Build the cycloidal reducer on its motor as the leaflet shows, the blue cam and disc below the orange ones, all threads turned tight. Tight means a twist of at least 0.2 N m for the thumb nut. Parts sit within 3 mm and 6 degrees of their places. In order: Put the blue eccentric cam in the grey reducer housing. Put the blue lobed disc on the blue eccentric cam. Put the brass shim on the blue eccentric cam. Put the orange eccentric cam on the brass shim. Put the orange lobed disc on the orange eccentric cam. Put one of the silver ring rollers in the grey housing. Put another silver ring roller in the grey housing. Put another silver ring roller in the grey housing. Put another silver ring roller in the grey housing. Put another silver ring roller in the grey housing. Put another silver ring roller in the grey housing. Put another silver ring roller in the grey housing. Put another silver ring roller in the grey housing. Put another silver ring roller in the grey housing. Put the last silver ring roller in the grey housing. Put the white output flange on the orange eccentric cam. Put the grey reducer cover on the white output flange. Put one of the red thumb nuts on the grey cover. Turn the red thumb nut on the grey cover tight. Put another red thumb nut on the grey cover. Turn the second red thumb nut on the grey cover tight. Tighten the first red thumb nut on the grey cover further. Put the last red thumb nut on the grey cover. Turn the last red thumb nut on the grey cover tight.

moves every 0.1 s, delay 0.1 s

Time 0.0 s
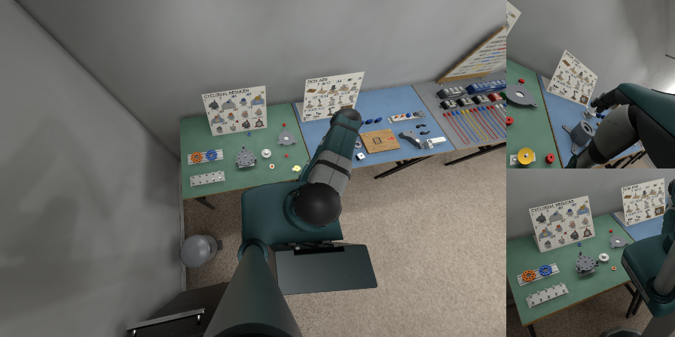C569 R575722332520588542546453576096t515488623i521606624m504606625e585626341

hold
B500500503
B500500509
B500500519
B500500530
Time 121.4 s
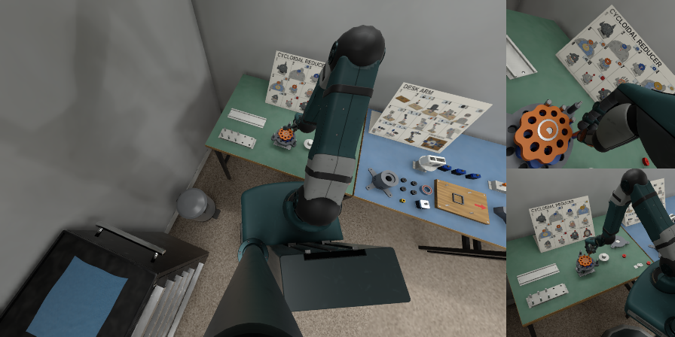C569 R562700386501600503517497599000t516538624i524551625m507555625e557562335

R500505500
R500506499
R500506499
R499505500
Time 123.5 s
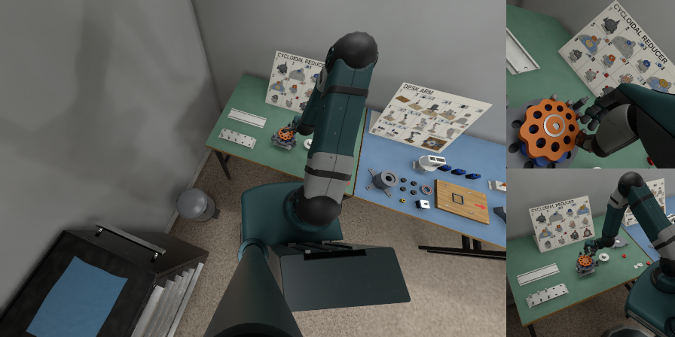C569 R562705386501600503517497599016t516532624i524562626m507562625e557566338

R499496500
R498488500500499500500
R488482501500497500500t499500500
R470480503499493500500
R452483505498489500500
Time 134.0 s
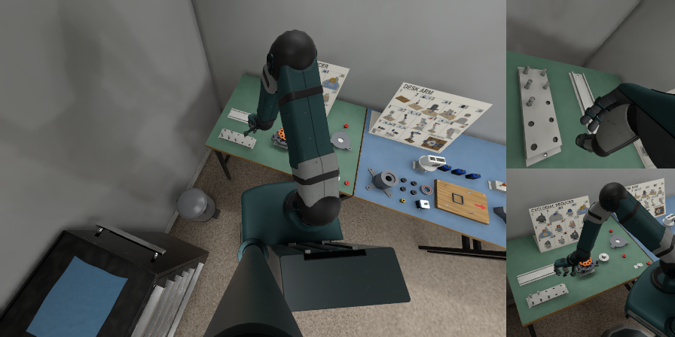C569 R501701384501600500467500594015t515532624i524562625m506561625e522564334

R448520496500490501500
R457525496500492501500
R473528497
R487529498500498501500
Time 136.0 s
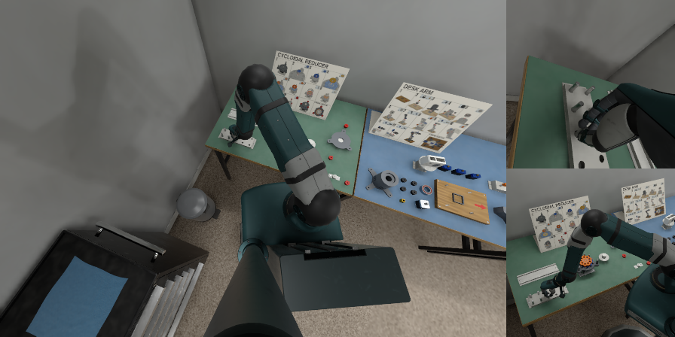C569 R477721383500600500452500588001t515539624i524555625m506555625e506584338

Ri499496499
Rt500504499
hold
R500496500
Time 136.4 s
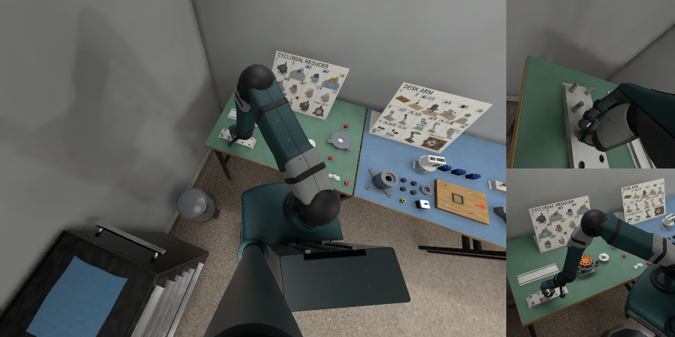C569 R477721383500600500452500588001t515538624i524554625m506554625e506584338

R501492500
R501486500
R502482500
R512474499500502500500
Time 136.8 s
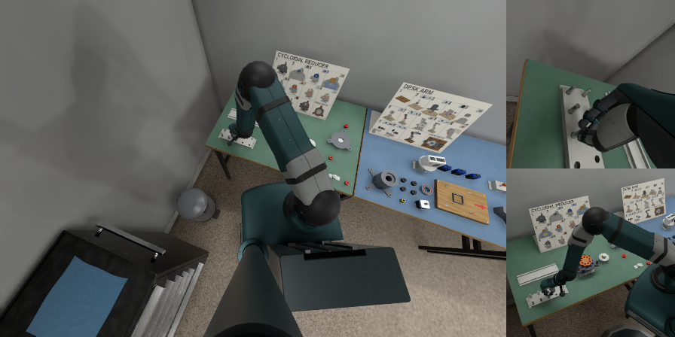C569 R477717383500600500452500588001t515538624i524554625m506554625e506581337

R525467499500505500500
R539466498500507500500
R548470498500509500500t501506498
R552474497500511500500t501507498m500497499
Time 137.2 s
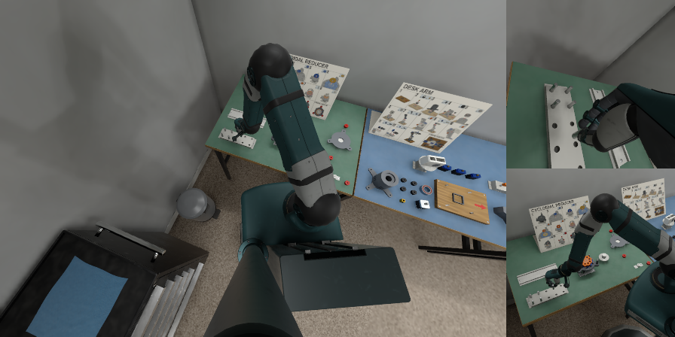C569 R488704382500600501459499591001t515538624i524554625m506554625e513569334

R553475498499511500500
R555475498499512499500m500496498
R556476498500512499500i499496498
R557480497500513500500
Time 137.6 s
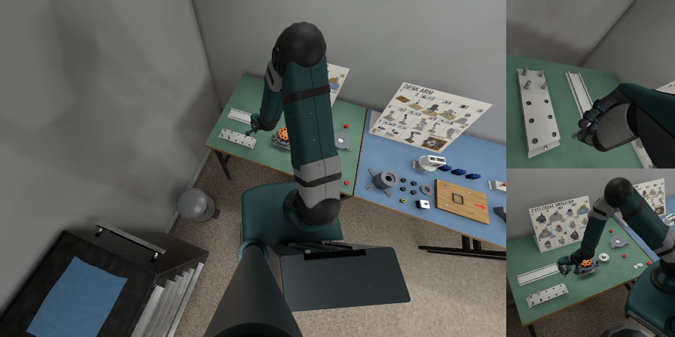C569 R509694381500600500474500597000t515539624i524554625m506554625e526558331

R558484497500513500500
R560490498499514499500
R561495498499514499500
R562500497500515499500
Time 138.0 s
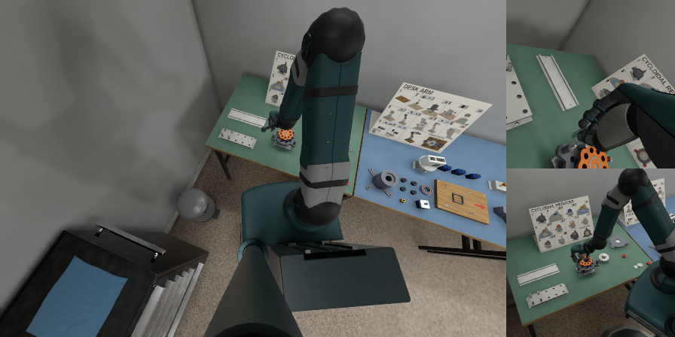C569 R532688380500600500493500600000t515539624i524554625m506554625e538551327

R562502497500515500500
R559505497500515500500
R553508498500513499500
R537514499500508499500
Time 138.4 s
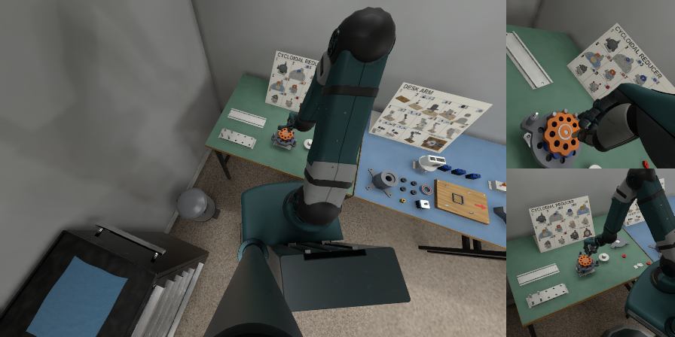C569 R554689378499600500513500599000t515539624i524554625m506554625e550551327

R518518500
R506514500t500506498i499497499m500497499
Rt500505499i499498500m500498499
hold
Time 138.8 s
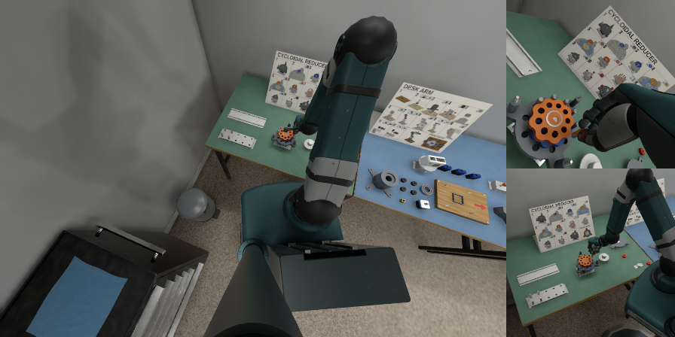C569 R561695378500600500518500598000t515539624i524554625m507554625e556556330

Ri499497499
hold
R501502500500501500500
R502504500
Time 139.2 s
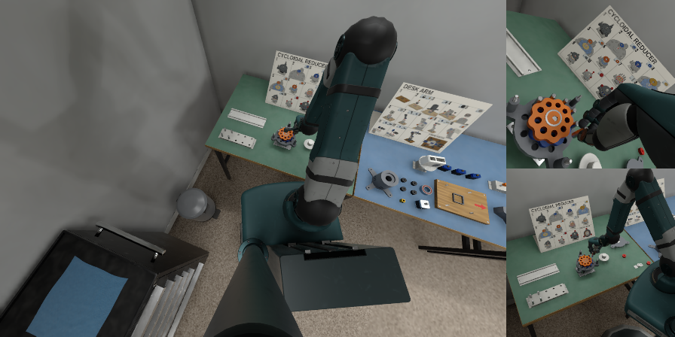C569 R561695378500600500518500598001t515539624i524555625m507555625e556556331

R502506500500501500500
R501506500500501500500
R501506500
R500506500
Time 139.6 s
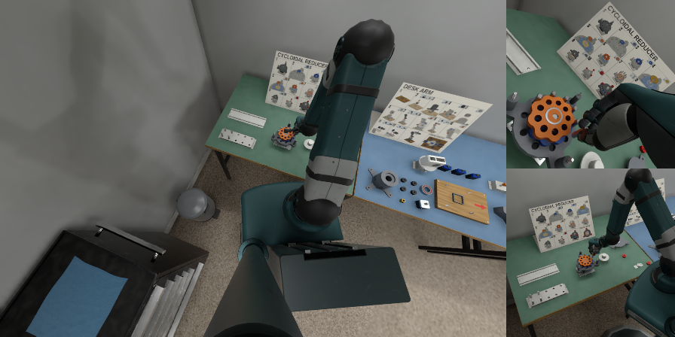C569 R562697378500600500519500598001t515539624i524555625m507555625e557558332

R500506500
R500506500
R500506500
R500505500
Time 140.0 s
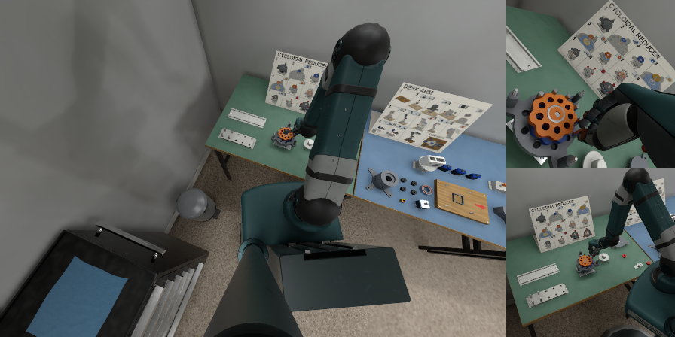C569 R562700378500600500519500598001t515539624i524555625m507555625e557560334

R500505500
R500505500
R499506500
R499506500
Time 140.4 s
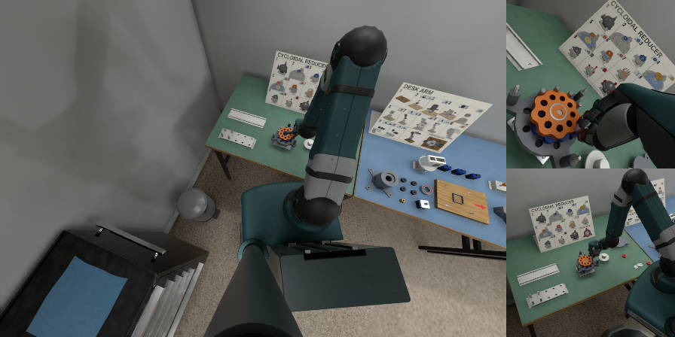C569 R562702378500600500519500598001t515539624i524555625m507555625e558562335

R499505500500500500500
R500504500
R500503500
R500503500
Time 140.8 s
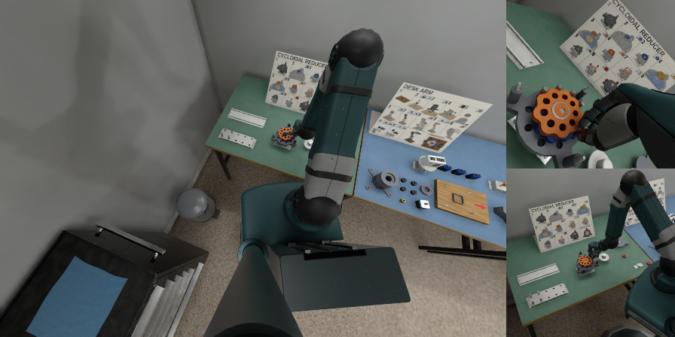C569 R562704378500600500519500598001t515539624i524555625m507555625e558564337

hold
hold
hold
Rt500503499i500498500
Rt500501500i500499500m500499500
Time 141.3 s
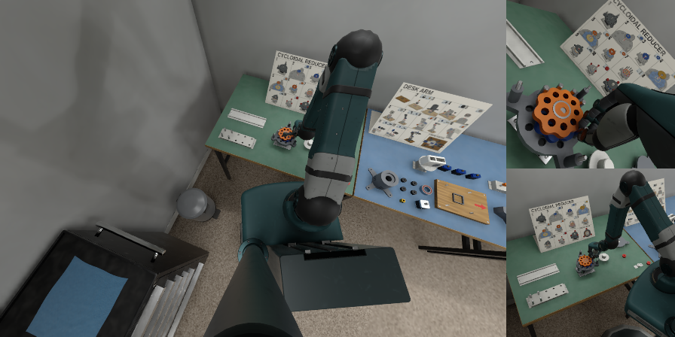C569 R562705378500600500519500598001t515539624i524555625m507555625e558565337

Rt500499500i500501500m500501500
Rt500497500i500504500m500504500
Rt500495500i500506500m500506500
Rt500494500i500507500m500507500
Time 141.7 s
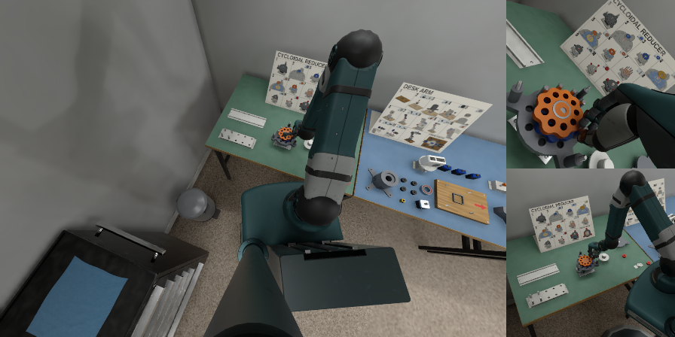C569 R562705378500600500519500598006t515537625i524557626m507557625e558565337

Rt500496500i500504500m500504500
Rm500501500
hold
hold
R500498500
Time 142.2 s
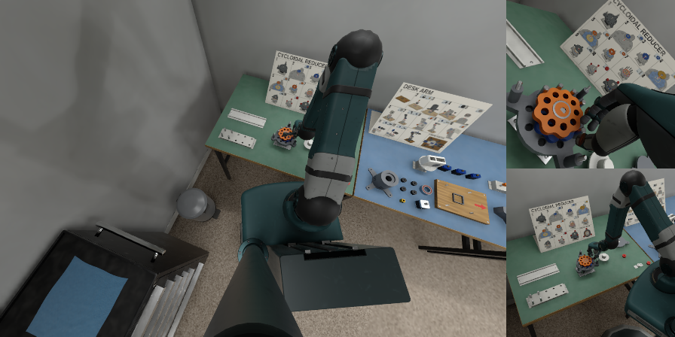C569 R562705378500600500519500598015t515532625i524562626m507562625e558565337

R500492500
R496484501500499500500
R483479503500496500500
R468479507500492500500
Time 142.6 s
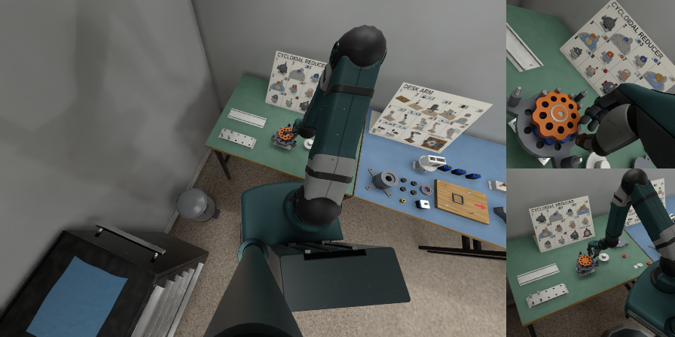C569 R561700379500600500518500598015t515532625i524562626m507562625e557562335

R455486509500488500500
R447493511500487500500
R444497511500486500500
R443499512500486500500
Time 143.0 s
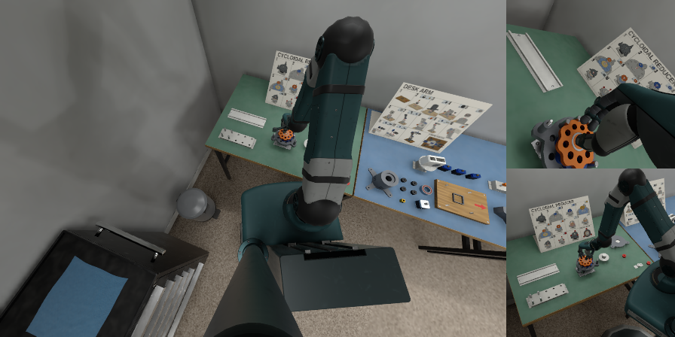C569 R543695382500600500502500600015t515532625i524562626m507562625e547557332

R442502511500487500500
R442505511500487501500
R443508510500488501500
R443509511500488500500
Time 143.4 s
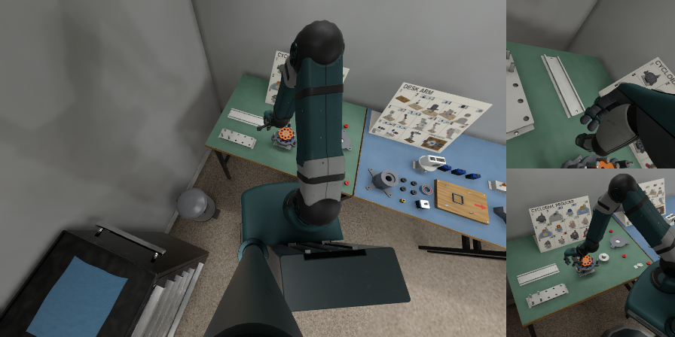C569 R520696387500600500483500599015t515532625i524562626m507562625e535559333

R444511510500489500500
R443512510500489501500
R444512510501490501500
R444512510501490500500
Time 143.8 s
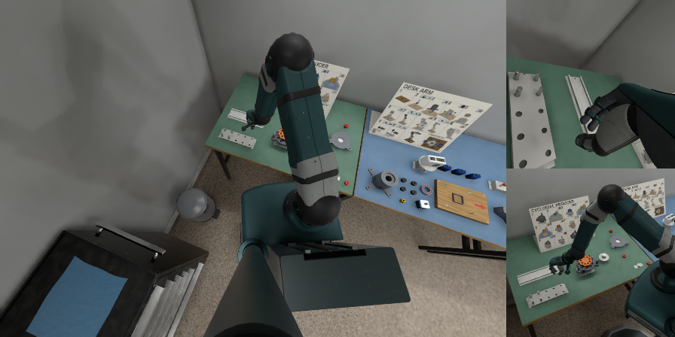C569 R498701391500600500468500595015t515532625i524562626m507562625e523565335

R445512510500490500500
R447514510500491500500
R456520508500493501500
R467525505501495501500
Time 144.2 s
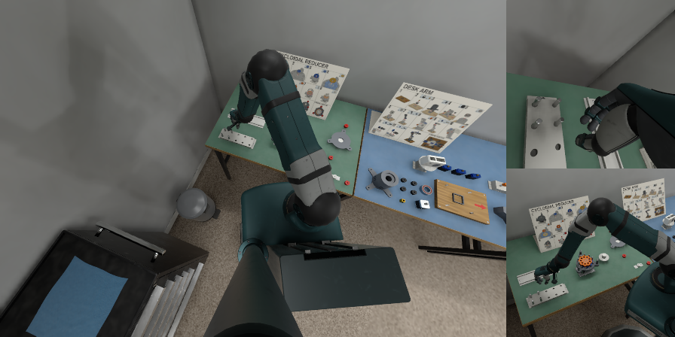C569 R477706396501600500455500589015t515532625i524562626m507562625e512574336

R482527502
R493526501
R499523500
R500518500500500500500
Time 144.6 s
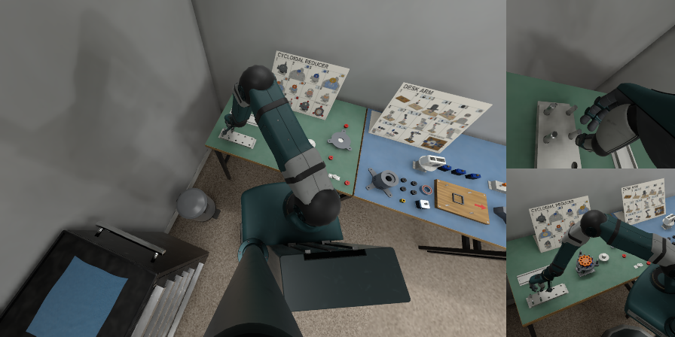C569 R470717397500600500452500588015t515532625i524562626m507562625e506585338

R500510499
hold
hold
hold
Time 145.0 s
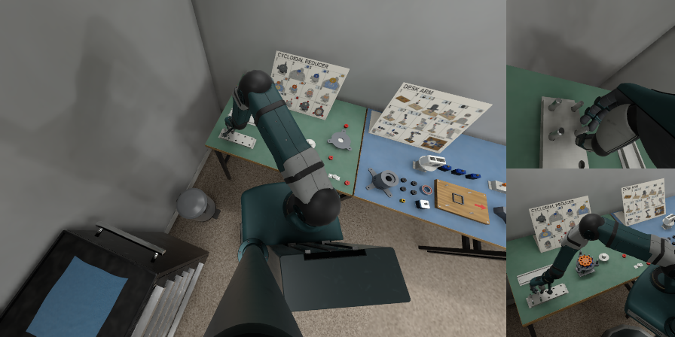C569 R470721397500600500452500588015t515532625i524562626m507562625e506589340

Rt500506500i500494500m500495500
hold
Rt500506500i499493500m500495500
Rt500505500i499493500m500494500
Ri500494500m500494500
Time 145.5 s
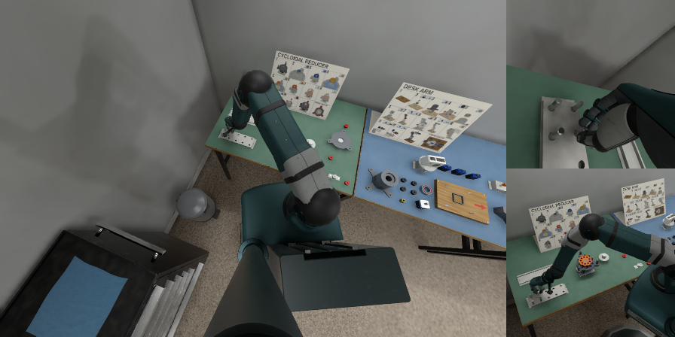C569 R470721397500600500452500588005t515537625i524557626m507557626e506589340

Rt500504499i500497499m500499499
Rt501508497i499497498m499498498
Rt501510496i498497498
Rt502508497i499500498
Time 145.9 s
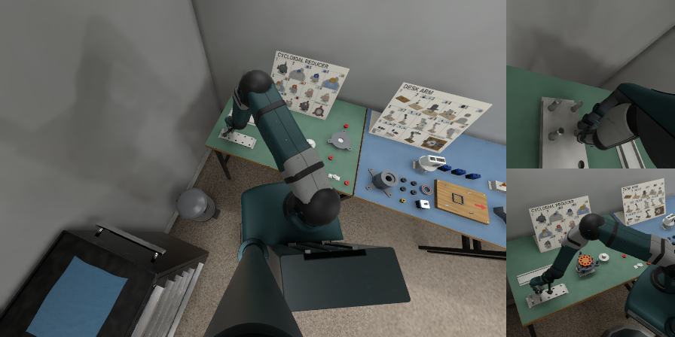C569 R470721397500600500452500588001t514537625i524552626m507555626e506589340

Rt502506498i500501499m500498499
Ri500499498
hold
R500499500i499496499
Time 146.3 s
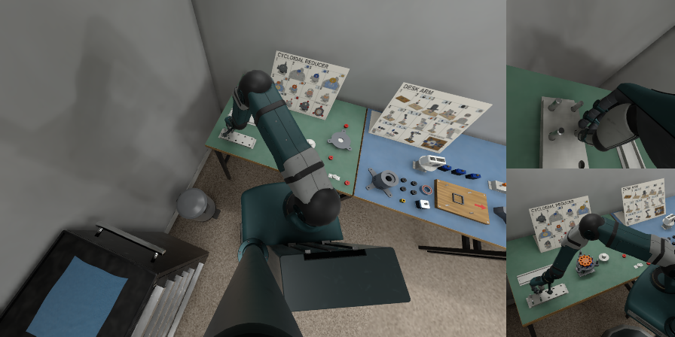C569 R470721397500600500452500588001t515539624i524555626m506555626e506589340

R500496500
R500491500
R501486500
R503481499m500497498
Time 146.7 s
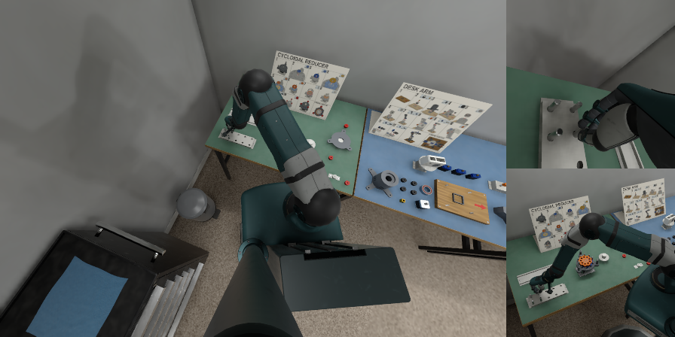C569 R470719397500600500452500588001t515539624i524554626m506555625e506588339

R514473497500502500500
R527468493500504500500t501505498i499496498
R540469490500507500500
R547474488499508500500t501507498
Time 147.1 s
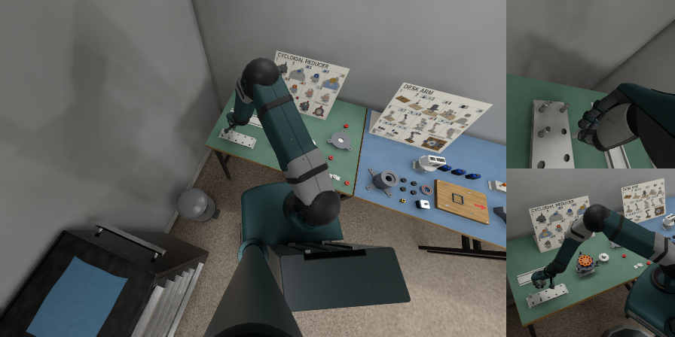C569 R476709396500600501455499589000t515539624i524554626m506555625e510577337

R551478487499509500500
R552479487500509500500
R554479487500509499500
R554479487499510499500
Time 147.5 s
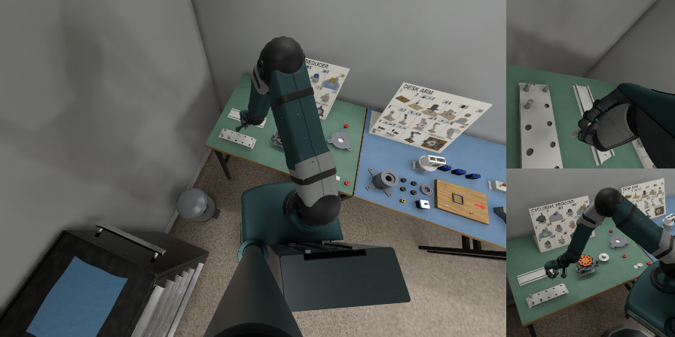C569 R495699390499600501466499594000t515540624i524554625m506555625e520565334

R554480488499511500500
R555482487500511500500
R556485487500512499500
R556490487499512499500
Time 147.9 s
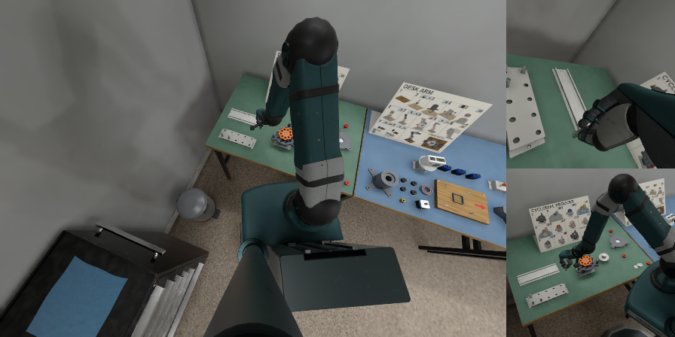C569 R516691385499600501480499598000t515540624i524554625m506555625e532555330

R554500488499512499500
R547509490500511499500
R530516494500507500500
R513517498
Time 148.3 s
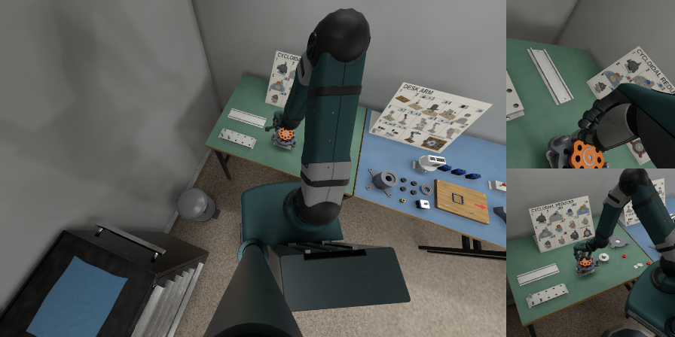C569 R536690380500600500496500600000t515540624i524554625m506555625e542553328

R504512499
hold
hold
R501499500500500500500
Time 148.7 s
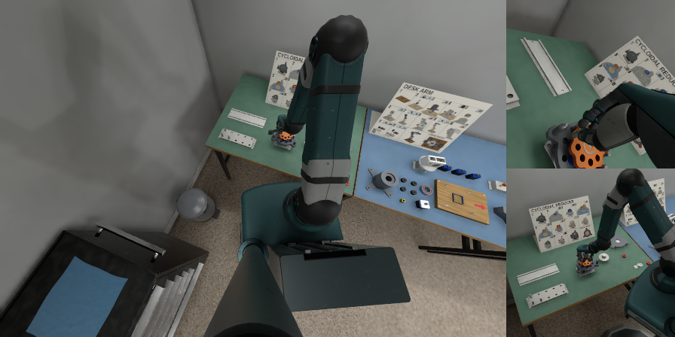C569 R540695379500600500499500600000t515540624i524554625m506555625e544556332

hold
hold
R500502500
R500504500501499499500
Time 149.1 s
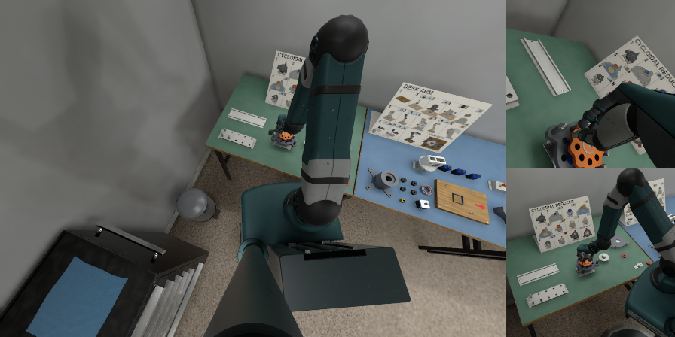C569 R540695379500600500499500600000t515540624i524554625m506555625e544556332

R499506500501498498500
R499506500501498499500
R499506500501499499500
R500506500
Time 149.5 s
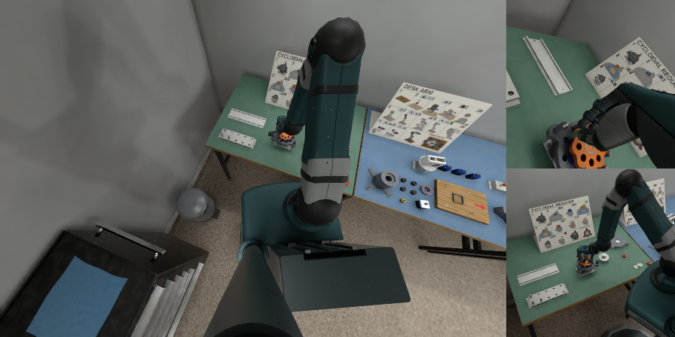C569 R539697379501600501497499600000t515540624i524554625m506555625e544558333

R500506500
R500506500
R500506499
R500505499
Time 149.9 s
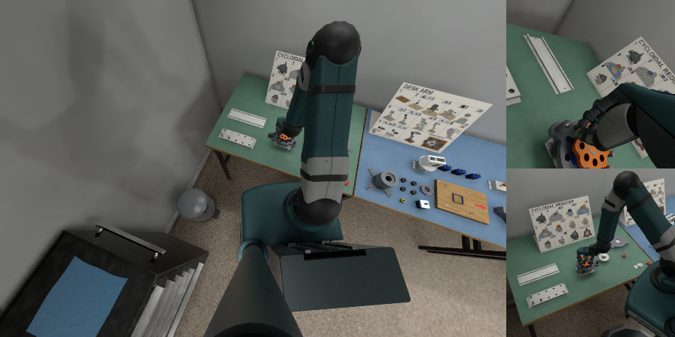C569 R539699379502600502496498600000t515540624i524554625m506555625e544560335

R500505500
R500506500
R501506500
R501506500
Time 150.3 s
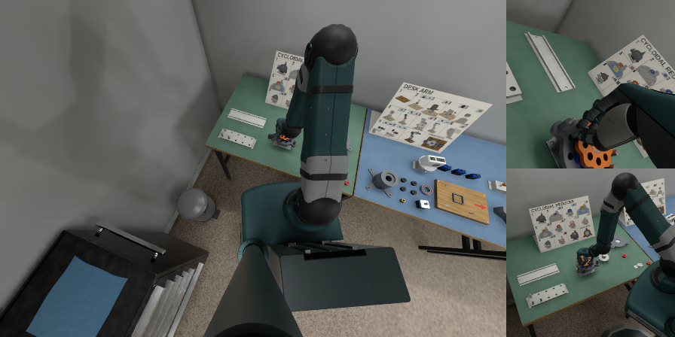C569 R539702379502600502496498600000t515540624i524554625m506555625e544562337

R501505501
R500504500
R500503500
R500503500
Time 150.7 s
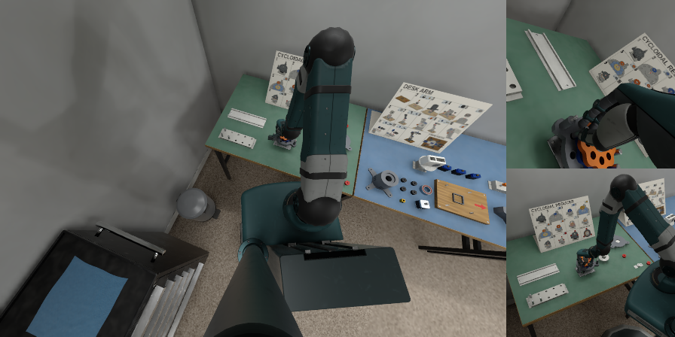C569 R540704379502600502497498600000t515540624i524554625m506555625e544564338

R500502500
hold
hold
hold
